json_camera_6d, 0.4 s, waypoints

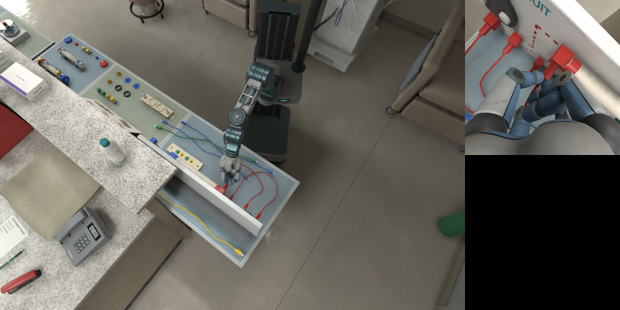R -19 130 1311, -11 83 55, -77 -42 48, 1, tips 0 -10 158, -17 0 125, 0 10 158, 23 0 95. Base. Camera 2247, -3 -41 -91
{"arm": {"position": [-0.019, 0.130, 1.311], "rotation": [-0.632, 0.371, -0.681, -0.768, -0.423, 0.482], "gripper": 0.001, "thumb": [0.000, -0.010, 0.158], "index": [-0.017, 0.000, 0.125], "middle": [0.000, 0.010, 0.158], "ring": [0.023, 0.000, 0.095]}, "base": [0.000, 0.000, 0.000]}

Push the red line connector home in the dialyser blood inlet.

{"arm": {"position": [-0.028, 0.137, 1.306], "rotation": [-0.632, 0.364, -0.684, -0.767, -0.423, 0.483], "gripper": 0.000, "thumb": [0.000, 0.001, 0.152], "index": [-0.020, 0.000, 0.121], "middle": [0.000, -0.003, 0.150], "ring": [0.023, 0.000, 0.099]}, "base": [0.000, 0.000, 0.000]}
